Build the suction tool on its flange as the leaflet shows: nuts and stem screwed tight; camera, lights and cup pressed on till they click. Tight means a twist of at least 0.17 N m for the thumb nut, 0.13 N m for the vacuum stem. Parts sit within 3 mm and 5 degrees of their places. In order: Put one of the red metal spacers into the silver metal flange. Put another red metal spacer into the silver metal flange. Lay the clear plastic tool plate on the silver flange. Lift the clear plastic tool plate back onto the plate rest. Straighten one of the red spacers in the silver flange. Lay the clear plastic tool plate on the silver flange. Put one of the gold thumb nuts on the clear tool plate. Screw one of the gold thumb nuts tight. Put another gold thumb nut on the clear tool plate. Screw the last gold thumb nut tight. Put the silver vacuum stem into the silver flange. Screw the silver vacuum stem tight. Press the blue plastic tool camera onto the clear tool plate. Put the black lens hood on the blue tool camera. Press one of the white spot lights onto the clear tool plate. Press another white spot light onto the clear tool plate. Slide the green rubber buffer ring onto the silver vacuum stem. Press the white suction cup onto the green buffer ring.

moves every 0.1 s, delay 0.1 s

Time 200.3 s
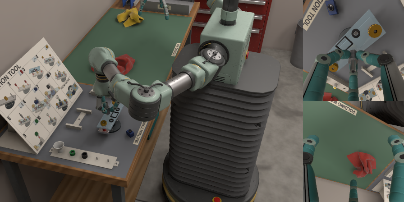C538 R503681658500600500464500407142t500418647i571541647m429541647e547647705 L452722518500600500441500419014t500515645i513493645m487493646e493668460

L501498500500572500500i489505494
L501498500500572500500e499493502
L501498500500572501500
L501497500500572501500
L501498500500572500500
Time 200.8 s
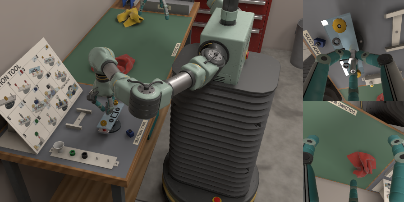C538 R503681658500600500464500407142t500418647i571541647m429541647e548647705 L452722518500600500402500521014t500515645i513493645m488493646e493665460

L501498500500572500500
L501498500500572500500
L501497500500572500500e499493502
L501498500500572500500
L501498500500572500500i489504495
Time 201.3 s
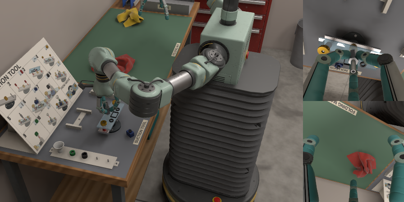C538 R503681658500600500464500407142t500418647i571541647m429541647e547647705 L453722518500600500469500595014t500515645i513493645m487493646e493663461

L501498500501572500500
L501497500501572500500
L500497500501572500500e499491503
L500498500500572501500
L501498500500572501500
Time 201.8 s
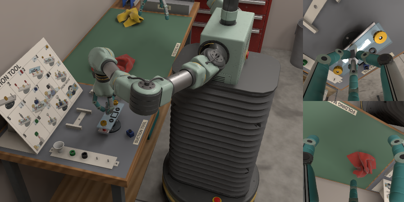C538 R503681658500600500464500407142t500418647i571541647m429541647e547647705 L453722518501600500558499582014t500515645i513493645m487493646e493662461

L501498500500572501500
L501498500500569500500
L500498501500553500500
L501498501500534500500i489503495m514506492
L501497501500519500500
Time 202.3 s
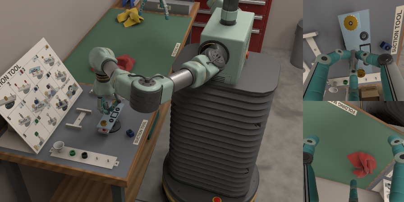C538 R503681658500600500464500407142t500418647i571541647m429541647e547647705 L453722518500600500600500498014t500515645i513493645m487493645e494660461

L501497500500513500500
L501498500500511500500t500494497i491501496m512505493
L501498501500510500500t500496499i493500498m510504495
L501498501500510500500t500495498i493501497m510504494
L501497501500511500500t500496498i494502498m510504495
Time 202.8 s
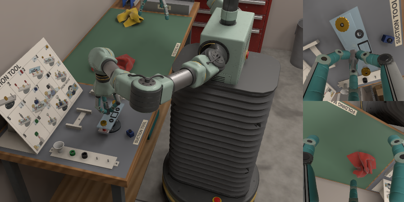C538 R503681658500600500464500407142t500418647i571541647m429541647e547647705 L453722518501600500598500481014t500515646i512491646m488493645e494660461

L501498501499511500500t500494497i493503497m511504494
L501498501499511501500t500493497i492504496m513505493
L501498502500511501500t500494497i493503497m511504494e498493504
L501499504500512500500t500493497i492504496m513505493e499476508
L501498502500511500500t500492496i491505496m514506492e502459512
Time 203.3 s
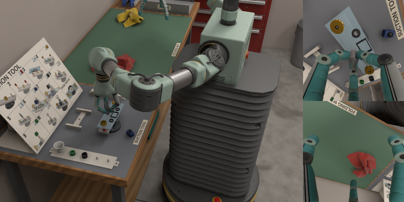C538 R503681658500600500464500407142t500418647i571541647m429541647e547647705 L452722518500600500594500465014t500515645i512492645m487493645e494658462

L501497500i492504496e503461512
Lm515505492e503476507
hold
hold
hold
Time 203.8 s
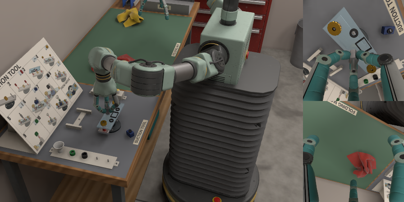C538 R503681658500600500464500407142t500418647i571541647m429541647e548647705 L452722518500600500591499459013t500515645i512492645m488493645e495648464

hold
L501497501500497500500t500496498i495502498m508503496
L501497501500490500500t500499500i499500500m501500500e497506500
L501498501500471500500t500501500i501499500m499499500e495521496
L502498501500450500500t500502500i502498500m498499500e494534493
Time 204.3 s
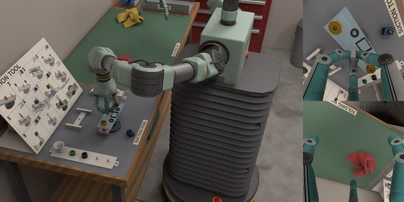C538 R503681658500600500464500407142t500418647i571541647m429541647e547647705 L452722518500600500595500470016t500516646i513492646m487492646e495650463

L502499500500435500500t500503500i503498500m497499500e495534493
L502499499500429500500
L501498499500428500500i502499500m498500500
L501498500500427500500m499500499
L501498500500427500500t500501500i502499500m498499500
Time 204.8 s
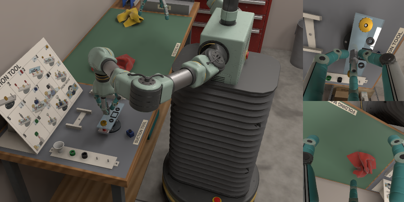C538 R503681658500600500464500407142t500418647i571541647m429541647e548647705 L452722518501600500578499563022t500519646i516490646m484491646e494660461

L502499501500427500500t500502500
L502499500500427500500i502500501m498498501
L502499500499427500500t500502501i502500501m498499501
L501498500499427500500
L501498501500427500500
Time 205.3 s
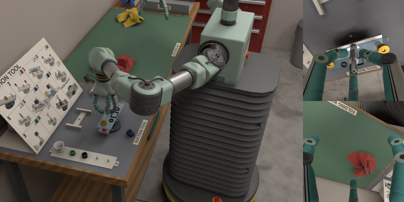C538 R503681658500600500464500407142t500418647i571541647m429541647e547647705 L452722518500600500484500599027t500522647i518489647m482489646e493663461

L501499501500428500500e498502501
L501499500500428500500
L501499500500427500500
L501498500499427500500
L502498501499427500500
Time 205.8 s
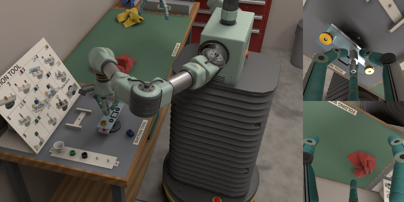C538 R503681658500600500464500407142t500418647i571541647m429541647e547647705 L452722518500600501406500535027t500522647i519489647m481490647e493665460

L502498501500427500500
L501499501500427500500
L501499500500427500500e498501502
L501499500500428500500
L501498500500428500500
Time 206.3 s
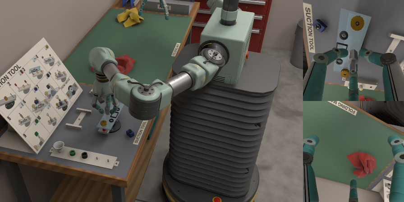C538 R503681658500600500464500407142t500418647i571541647m429541647e547647705 L452722518500600500417500444027t500522647i519489647m481490647e493667460

L501498501500427500500
L501498500499427500500
L501499500499427500500
L501498501500431500500
L502498501500451500500
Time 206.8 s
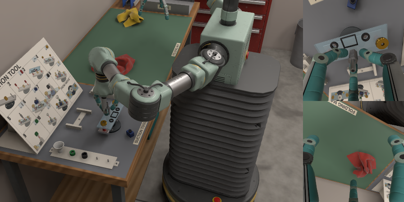C538 R503681658500600500464500407142t500418647i571541647m429541647e548647705 L452722518500600500517500402027t500522647i519489647m481490647e492669461

L502498500500473500500
hold
L501499500
hold
hold
L501498501500502500500t500494500i495503500m504502500
